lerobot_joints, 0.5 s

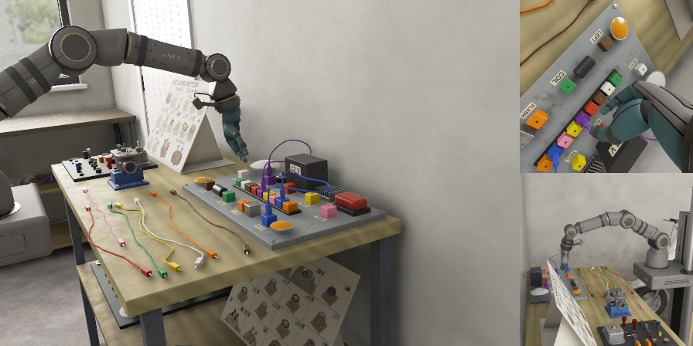R joints -9 52 -13 56 4 58 -83, 629 -23 119, 13 -68 -72, 25 73 -64, 13, tips 13 21 104, 13 57 105, 6 37 62. Torso joints 578. Base. Camera 135 -1035 378, 45 85 -26, 88 -48 -6
{"j1.pos": -9.4, "j2.pos": 51.9, "j3.pos": -13.1, "j4.pos": 55.9, "j5.pos": 4.4, "j6.pos": 58.4, "j7.pos": -82.7, "grip.pos": 16, "thumb_x.pos": 12.8, "thumb_y.pos": 21.5, "thumb_z.pos": 104.1, "index_x.pos": 12.7, "index_y.pos": 56.8, "index_z.pos": 105.4, "middle_x.pos": 5.5, "middle_y.pos": 36.7, "middle_z.pos": 62.4, "t1.pos": 578.1, "forward.pos": 0.0, "left.pos": 0.0, "turn_left.pos": 0.0}

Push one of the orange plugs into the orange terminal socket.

{"j1.pos": -8.1, "j2.pos": 51.7, "j3.pos": -13.2, "j4.pos": 57.1, "j5.pos": -2.9, "j6.pos": 71.1, "j7.pos": -98.9, "grip.pos": 16, "thumb_x.pos": 12.8, "thumb_y.pos": 21.0, "thumb_z.pos": 104.0, "index_x.pos": 12.6, "index_y.pos": 57.6, "index_z.pos": 105.8, "middle_x.pos": 5.4, "middle_y.pos": 36.8, "middle_z.pos": 63.3, "t1.pos": 578.1, "forward.pos": 0.0, "left.pos": 0.1, "turn_left.pos": 0.0}
